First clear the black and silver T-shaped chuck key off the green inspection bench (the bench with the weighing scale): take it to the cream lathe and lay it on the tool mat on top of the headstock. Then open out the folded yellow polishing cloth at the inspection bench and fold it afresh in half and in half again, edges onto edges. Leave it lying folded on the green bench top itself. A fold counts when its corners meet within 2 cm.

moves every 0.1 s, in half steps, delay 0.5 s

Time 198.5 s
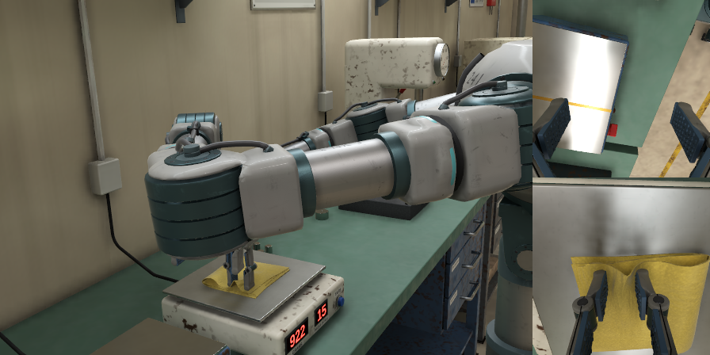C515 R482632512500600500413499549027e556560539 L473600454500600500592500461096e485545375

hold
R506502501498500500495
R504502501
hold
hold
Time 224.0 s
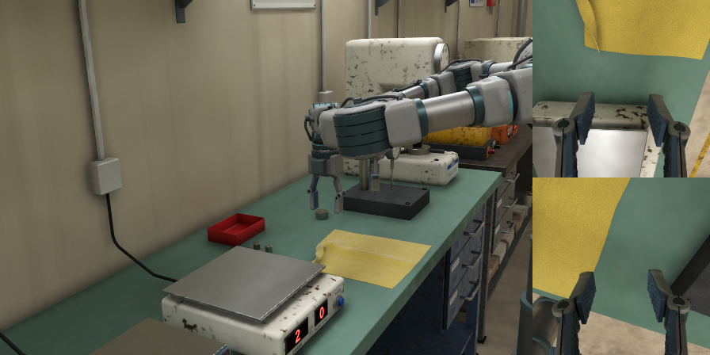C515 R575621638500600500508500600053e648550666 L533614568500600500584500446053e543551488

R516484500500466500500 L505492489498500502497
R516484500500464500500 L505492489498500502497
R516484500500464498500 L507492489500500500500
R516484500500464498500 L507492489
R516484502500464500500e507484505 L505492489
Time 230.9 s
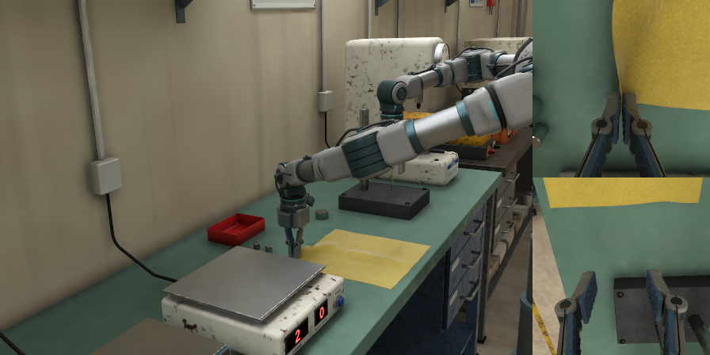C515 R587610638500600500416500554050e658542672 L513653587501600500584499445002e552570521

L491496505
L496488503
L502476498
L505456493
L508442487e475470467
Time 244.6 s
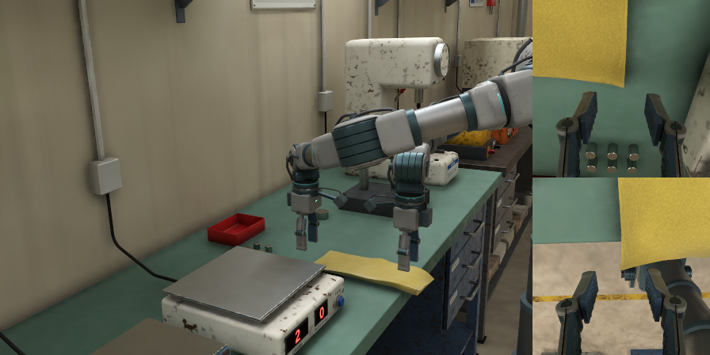C515 R576638540500600500554500584049e615572609 L521639575500600500446500416049e544560502

R530462599502464500500 L540472472507474503500
R530462597502464498497 L540470472507474503503
R530462597502466498500 L538472472507474503500
R530462597502466498500 L538472472507476503500
R527462593502464500500 L541476474507476503500
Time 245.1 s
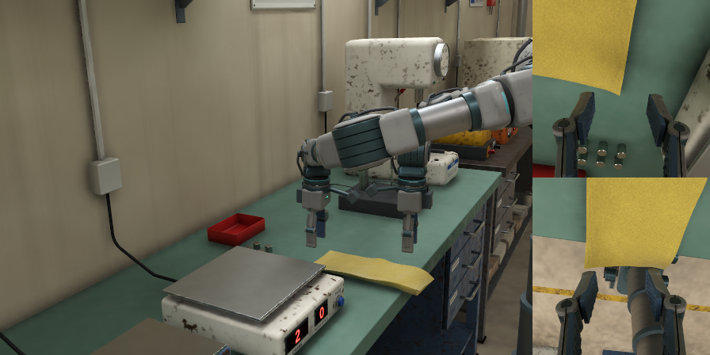C515 R581631558499600499533501594049e620565631 L528634569497600505461503408053e543556490

R524466585500466500500 L543480476508474503500
R514474567500468500500 L548490481513474504500
R501480546502470498500e519474523 L555500486519474507500
R492484531502470498500e505476509 L559510490521474507500
R487488522502472500500 L561514491523474507500
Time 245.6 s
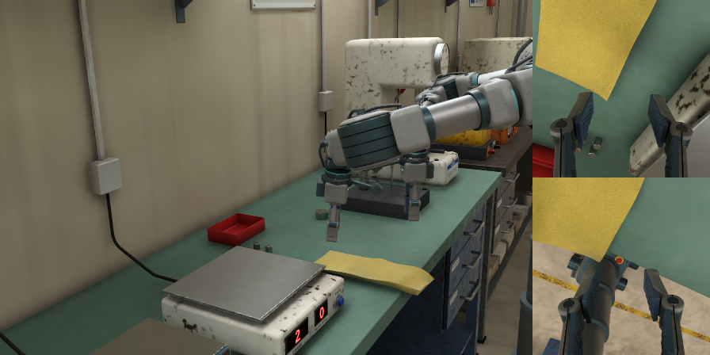C515 R589621584499600500501500600046e633556653 L538627562491599510484508402056e545554478

R485490520500472500500 L562514493525474509500
R487490520500472500500 L562514495525474509500
R489490520500472500500 L562514495525474509500
R487490520500472502500 L562516495525474509500
R487490520500472502500 L564514495525474509500
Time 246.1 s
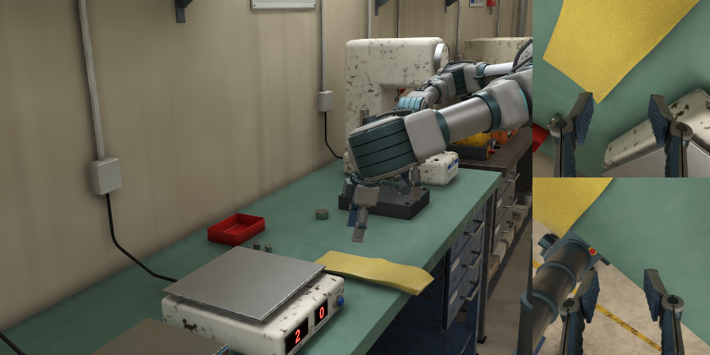C515 R590616598500600500472500596046e639550660 L552627558482596522507524403056e549558468

R487488520500472500503 L562514495525474509500
R487490520502474500500 L558516496526476510500
R486492518502476500510 L554520496528478512500
R486494518500480500500 L544528498530484514500
R488494516500484500510 L536532499533488516500e537548491
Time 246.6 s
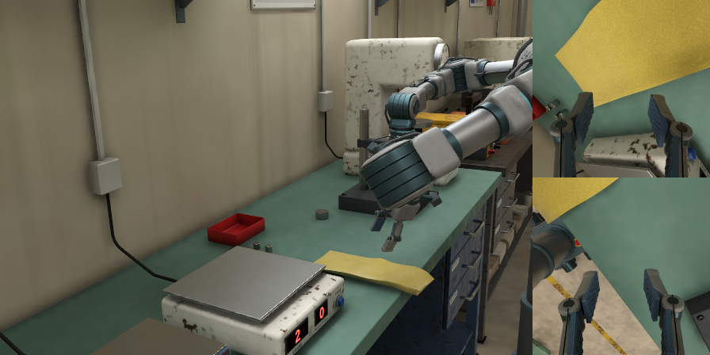C515 R586614603500600500450500587046e640548661 L567632556469588536525544414056e553567465

R488496516500486502500 L534536499533492516500
R486498514500488502511 L533536501533494518500
R486498516500488500500 L531538502533494518500
R488498516500488500511 L530538500533494518500
R488496516500488500500 L532538499533494518500
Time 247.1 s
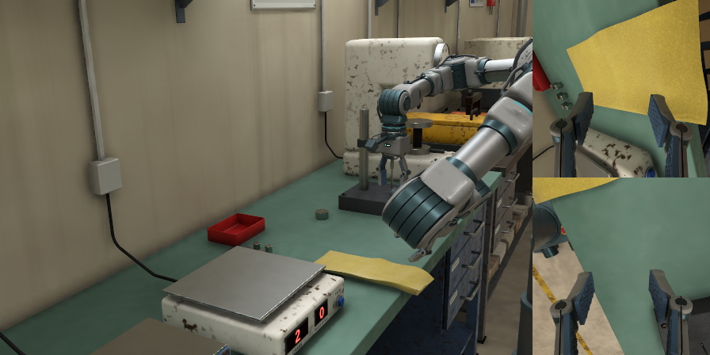C515 R581612609500600500430500572058e640546661 L582639555451571550535569437056e564586463

R488496516500486500511 L532536499533494518500
R488498514500486502500 L530536500531494518500e540542525
R488498514500488502505 L528532500529496516500
R492498511500492500500 L522524499522496511500
R497498507500496500500 L516514500513498506500
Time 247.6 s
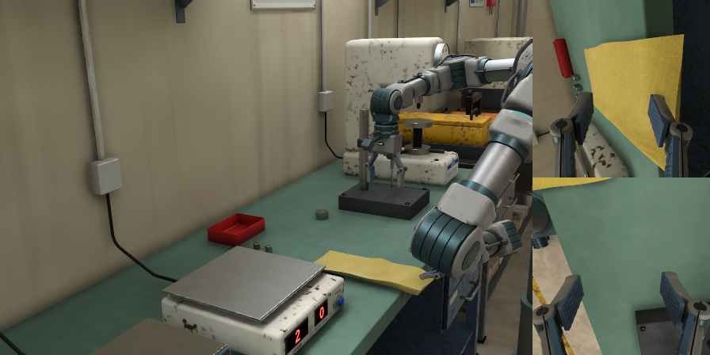C515 R577612613500600500422500563084e639546661 L590650555438545565527589464056e577599463

R501498504 L508506499507498503500
L504500499
hold
R502496500
hold
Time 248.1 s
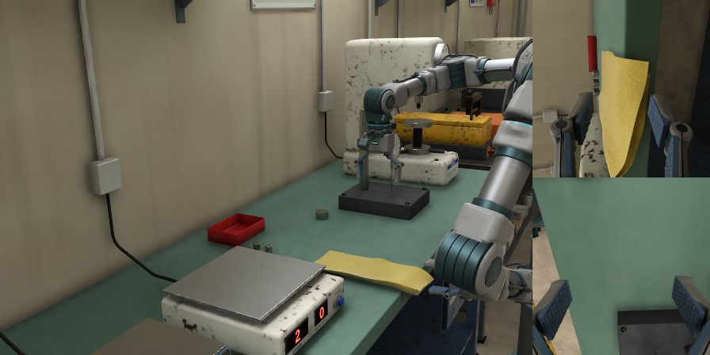C515 R573612616500600500416500554096e639546660 L597658554431520570516598487056e585607468

hold
hold
L500498500
hold
hold
hold
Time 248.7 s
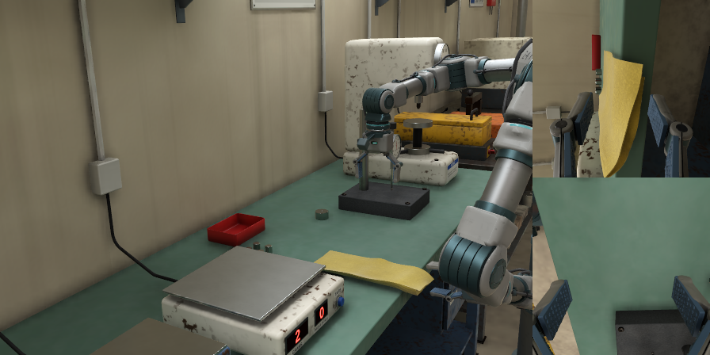C515 R573612617500600500416500554096e639546660 L598659554430517570515598490056e587608468

L498502500503502504500
L492506503503502506500
L483508510505502507500
L478508515505502509500
L474506516
L476500516
L482498513
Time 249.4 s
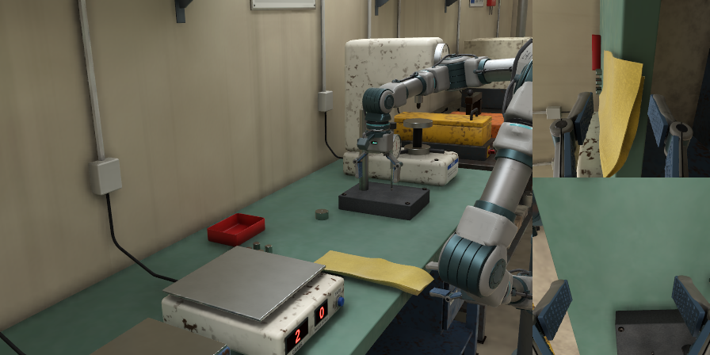C515 R573612617500600500416500554096e639546660 L597659554431516570514599491056e586608469

L489496508500500500487
L498494502
L504492497500500500473
L504488497
L502486500502500502481
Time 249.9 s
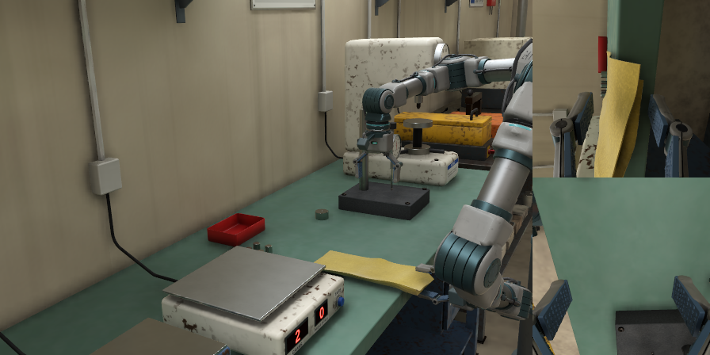C515 R573612617500600500416500554096e639546660 L590662558431510572508599494056e585608471

L502488500
L502488500500500502478
L502488502
L502490502
hold
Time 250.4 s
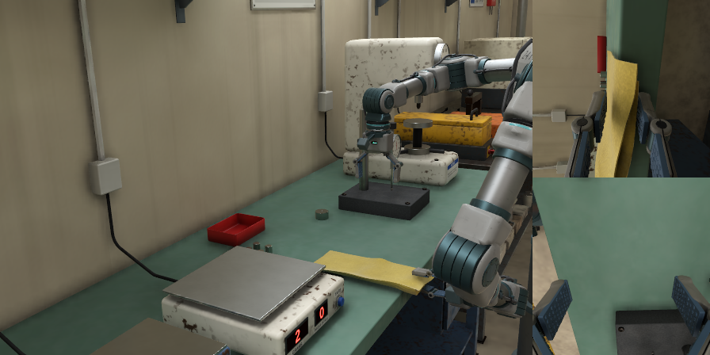C515 R573612616500600500416500554096e639546660 L590661558431511571509599494029e584608471

hold
hold
L500490500497500496500
L498482502495500491500e481486495
L495468505490500483500e472476488
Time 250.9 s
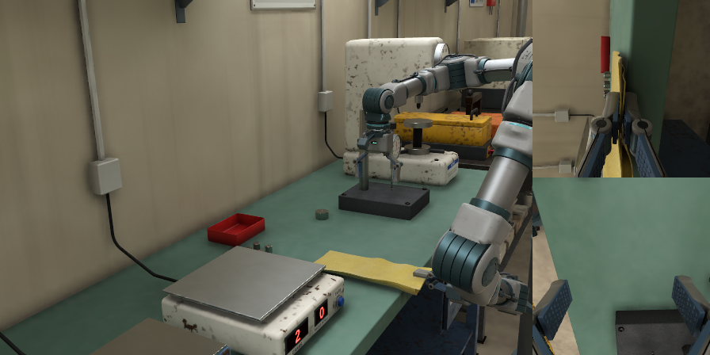C515 R573612617500600500416500554096e639546660 L590659558431510572508599494003e584607470

L491458507484500476500e467468482
L485450510482500472500
L482448513482500470500
L478448517482500470500
L477448519480500471500
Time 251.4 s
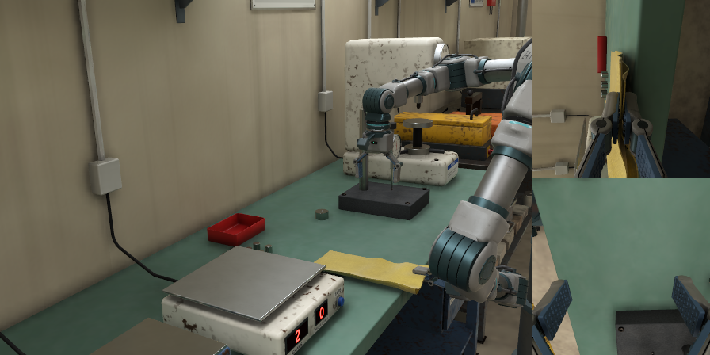C515 R573612617500600500416500554096e639546660 L589655559432518571515598490003e581605469

L473450520480500471500
L473452522480502471500e450454517
L469458523480502471500
L465464525479500469500
L462470528479500469500
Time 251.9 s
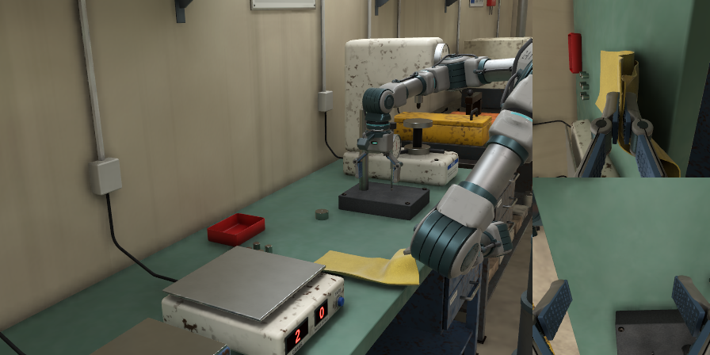C515 R573612616500600500416500554096e639546660 L584644562439545565539589475003e573597465

L462472528479500469500
L460476528479500469500
L460478530480500471500
L460488530480500471500
L458500530479500469500
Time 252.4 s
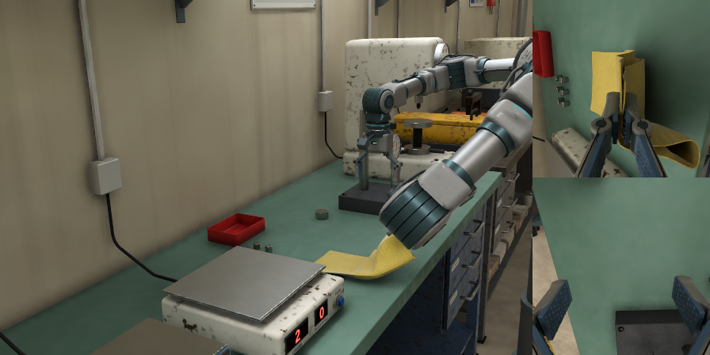C515 R573612616500600500416500554096e639546660 L573632569458573553562566458003e559582470

L456514531479500469500
L456522532479500469500
L456530532479500469500
L454532533480500471500
L454538533482500472500
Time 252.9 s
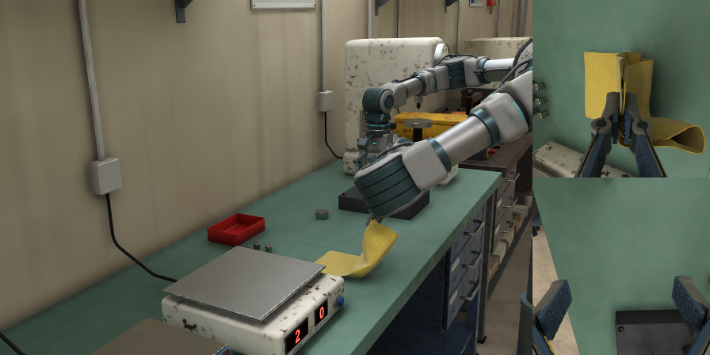C515 R573612616500600500416500554096e639546660 L562629576478589539576541449003e552574478

L456542531482500474500
L467536523487500480500
L480522515492498489500
L493510505495498497500
hold
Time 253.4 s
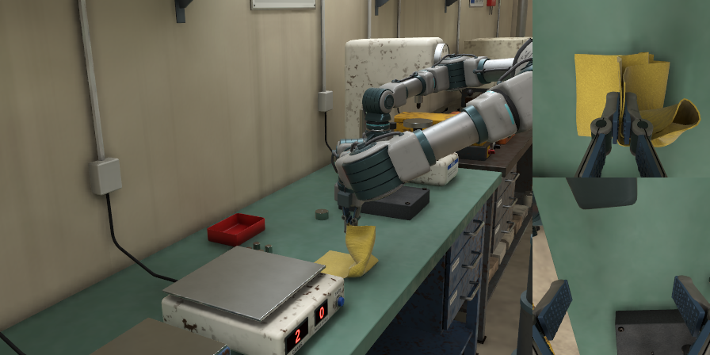C515 R573612617500600500416500554096e639546660 L548638586508598520583504444003e548572496

hold
hold
hold
L500500500497500496500
L500504500495500493500
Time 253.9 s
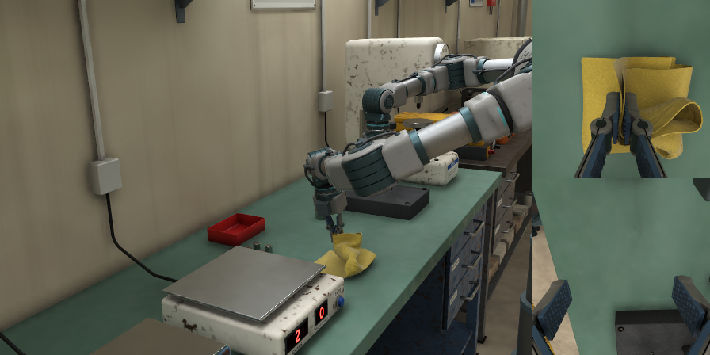C515 R573612617500600500416500554096e639546660 L543644590519597513583491445003e550574506

L500510502492500487500
L498516502487500482500
L498520502485500478500
L498518502485500478500
L498518502485502478500
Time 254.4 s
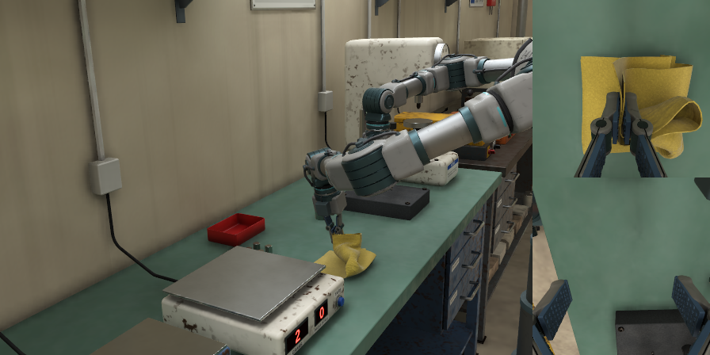C515 R573612617500600500416500554096e639546660 L542645590521597511583488445003e550574508

L500516502485502480500
L502512500490500485500
L502506500493500491500
hold
hold
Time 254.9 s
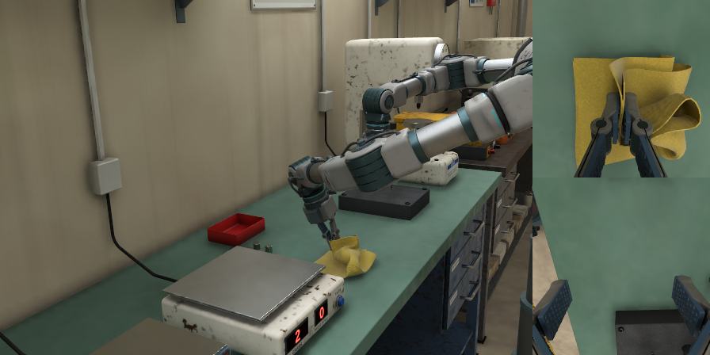C515 R573612617500600500416500554096e639546660 L541650591540592499578465448003e555576523

hold
hold
hold
L505494495
L507494493
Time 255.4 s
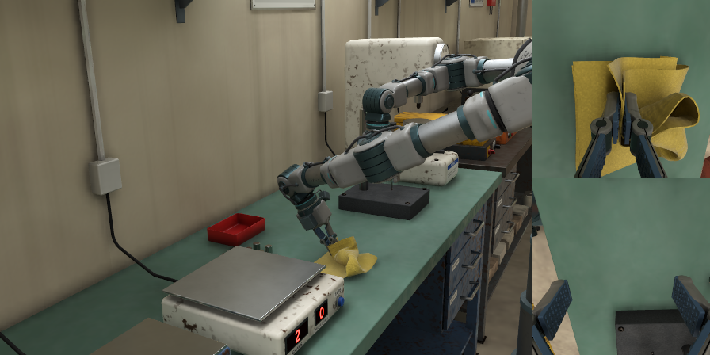C515 R573612617500600500416500554096e639546660 L541653591547588493574456450003e560576534

hold
hold
hold
hold
L494492503503498506517
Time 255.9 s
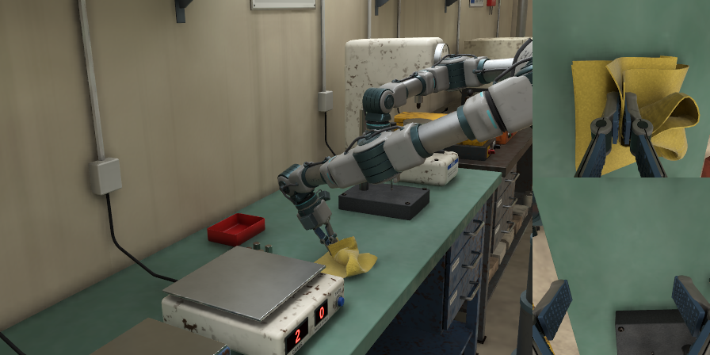C515 R573612617500600500416500554096e639546660 L541652591547588493574456450003e559576533

L487488510505498509540
L484484512508500513540
L484484512510500515540
L485484508510500517523
L491482505510500515500e484490474
L494478503510500513500e482488476
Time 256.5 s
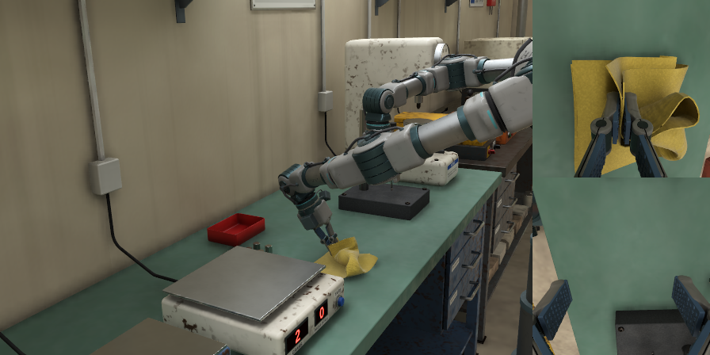C515 R573612617500600500416500554096e639546660 L540652591546589494575458450004e559576532

L496472503508500511500
L494458503510500513500
L492444503513500518500
L491430493513500520500
L491422481513500518504
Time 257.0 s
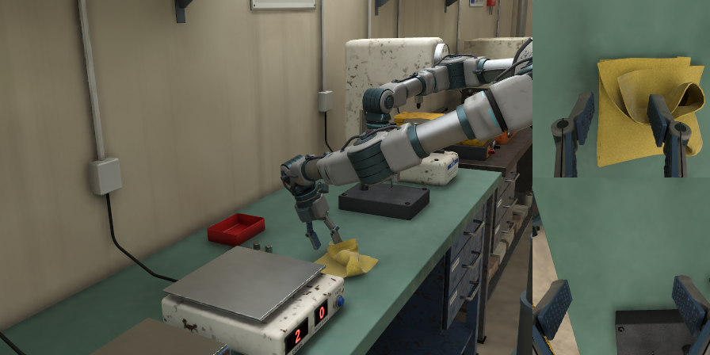C515 R573612617500600500416500554096e639546660 L536649595534594502580472447054e555574526

L491420463510500517500
L490422447504500516518e480460430
L492434428496500513500e484462434
L492450414487498510524e489466439
L493462408481498509500
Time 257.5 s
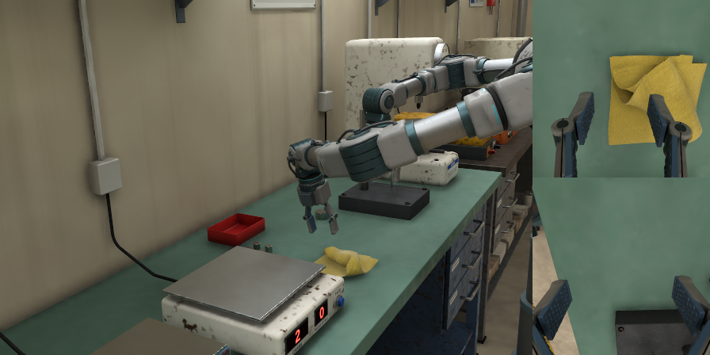C515 R573612617500600500416500554096e639546660 L533637595520597511583490445055e549569514

L493468410479498509515
L496478430483498506500
L497486454486500502500
L501494478
L503496493496500501500
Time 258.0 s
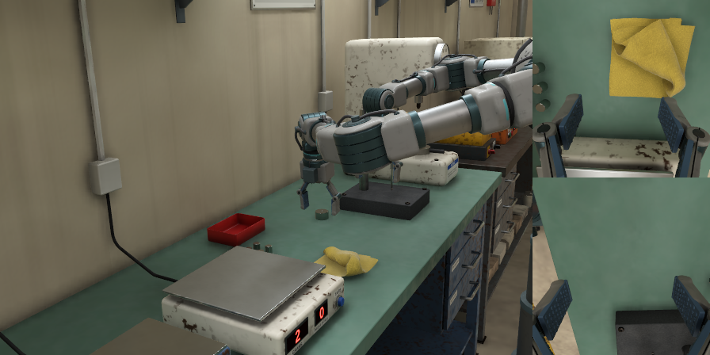C515 R573612617500600500416500554096e639546660 L530619580505599513584502445081e544559494

hold
hold
hold
hold
L503498504
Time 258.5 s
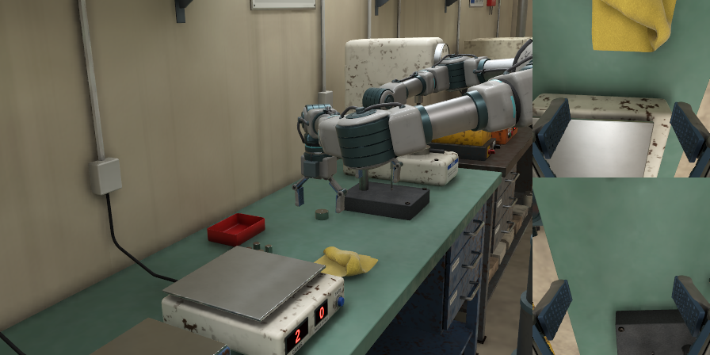C515 R573612616500600500416500554096e639546660 L528614564500600500584500446096e544555485

L501498506
hold
hold
hold
L511506507500502500500
L521518517500504500492
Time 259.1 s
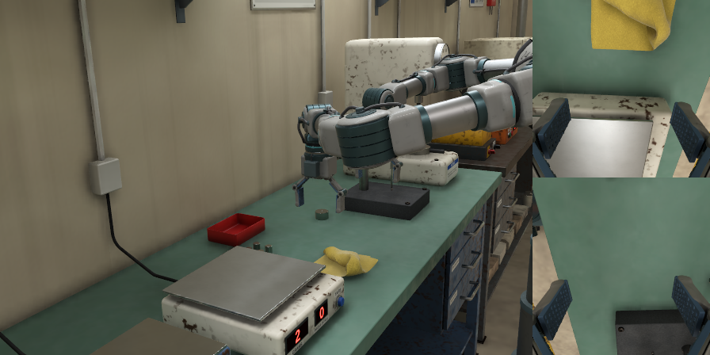C515 R573612616500600500416500554096e639546660 L528615564500600500584500446096e544555485

L535536531500508500500
L544552542500512500486
L551562549500514500500
L554564551502514500493
L553560549502514502500e510530553
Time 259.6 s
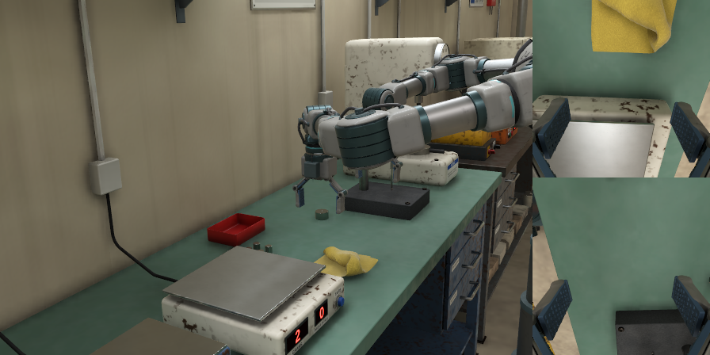C515 R573612616500600500416500554096e639546660 L530617566500600500583500445094e544556487

L549556546500514502500
R504498499 L539542535500510500500
L527526522502506500500
L514510510
L504500501500500500497
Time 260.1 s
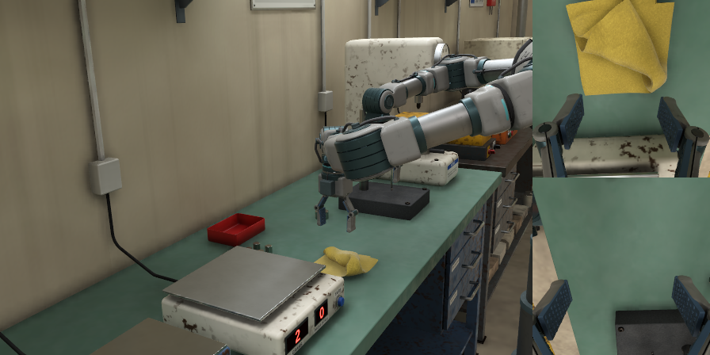C515 R573612617500600500416500554096e639546660 L541632577501600500577499436074e545563497

L502496498500500500500
hold
hold
hold
hold
